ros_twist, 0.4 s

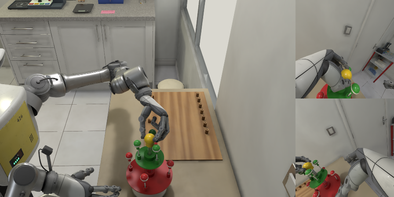R 511 -122 257, 43 73 -53, 85 -52 -2, 104, tips 9 -10 133, 25 112 135, 7 113 135, -11 113 131. L 628 54 296, -8 -76 -65, -100 10 1, 30, tips 15 -26 134, 29 -70 136, 5 -74 135, -11 -46 60. Base. Camera 752 -586 986, -16 76 -62, 98 20 0

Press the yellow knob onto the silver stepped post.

right_twist: {linear: {x: -0.002, y: 0.000, z: 0.001}, angular: {x: 0.00, y: 0.00, z: 0.00}}
right_gripper: {position: 0.104}
right_thumb: {thumb_x: 0.000, thumb_y: 0.000, thumb_z: 0.000}
right_index: {index_x: 0.000, index_y: 0.000, index_z: 0.000}
right_middle: {middle_x: 0.000, middle_y: 0.000, middle_z: 0.000}
right_ring: {ring_x: 0.000, ring_y: 0.000, ring_z: 0.000}
left_twist: {linear: {x: -0.003, y: 0.000, z: 0.010}, angular: {x: 0.00, y: 0.00, z: 0.00}}
left_gripper: {position: 0.015}
left_thumb: {thumb_x: 0.000, thumb_y: 0.000, thumb_z: 0.000}
left_index: {index_x: 0.000, index_y: -0.002, index_z: 0.000}
left_middle: {middle_x: 0.000, middle_y: 0.000, middle_z: 0.000}
left_ring: {ring_x: 0.000, ring_y: 0.000, ring_z: 0.000}
cmd_vel: {linear: {x: 0.000, y: 0.000}, angular: {z: 0.000}}
